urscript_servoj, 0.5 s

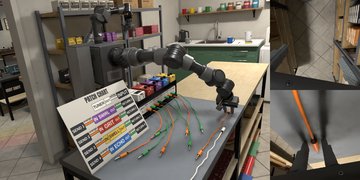R joints -46 101 -3 61 -11 40 81, 427 -781 17, 50 15 -85, -29 96 0, 28. L joints 148 18 -138 79 -84 57 130, 528 285 404, 0 0 -100, 0 100 0, 110. Torso joints 710. Base. Camera -679 -1401 576, 55 77 -31, 79 -60 -9
servoj([-0.7992, 1.7630, -0.0579, 1.0595, -0.1896, 0.6995, 1.4163]) # right
rq_move(190) # right
servoj([2.5795, 0.3068, -2.4039, 1.3717, -1.4643, 0.9876, 2.2659]) # left
rq_move(0) # left
set_torso([0.710])
set_base([0.000, 0.000, 0.0000])

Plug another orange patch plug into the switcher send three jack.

servoj([-0.8120, 1.7626, -0.0485, 1.0581, -0.1828, 0.6974, 1.4195]) # right
rq_move(255) # right
set_base([0.000, 0.000, 0.0004])
